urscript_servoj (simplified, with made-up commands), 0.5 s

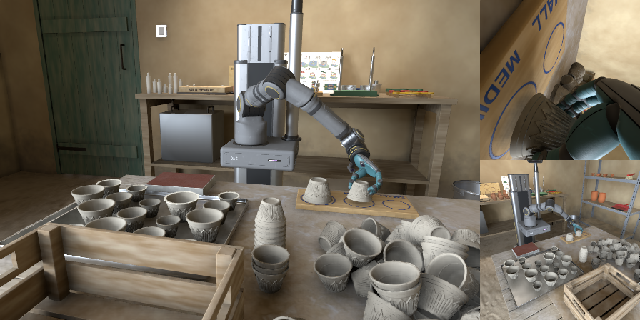R joints -26 65 51 99 47 -78 -120, 414 396 58, 73 -42 -54, 51 86 2, 48, tips 11 8 104, 18 70 105, 3 67 105. Torso joints 242. Base. Camera 1384 247 379, -95 -21 -25, -22 98 0
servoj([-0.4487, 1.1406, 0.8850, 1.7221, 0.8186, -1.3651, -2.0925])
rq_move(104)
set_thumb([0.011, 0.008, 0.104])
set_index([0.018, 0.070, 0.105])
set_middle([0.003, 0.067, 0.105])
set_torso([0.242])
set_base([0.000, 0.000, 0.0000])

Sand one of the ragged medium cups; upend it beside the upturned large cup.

servoj([-0.4471, 1.1655, 0.8727, 1.7165, 0.8049, -1.3462, -2.0637])
rq_move(151)
set_thumb([0.012, 0.023, 0.103])
set_index([0.017, 0.060, 0.105])
set_middle([0.003, 0.062, 0.104])
set_base([0.000, 0.000, 0.0001])
